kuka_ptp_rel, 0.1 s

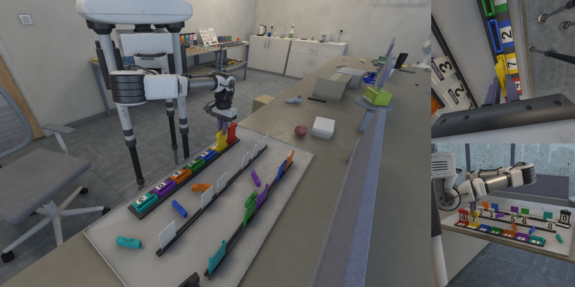R joints 28 102 -90 137 99 -81 -6, 486 217 111, 0 0 -100, -91 -42 0, 13. Torso joints 577. Base. Camera 1147 -172 567, -73 39 -56, 46 89 2

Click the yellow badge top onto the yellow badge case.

PTP_REL {A1 0.02, A2 0.14, A3 0.50, A4 -0.10, A5 0.50, A6 -0.26, A7 -0.08}
GRIP(0.0)
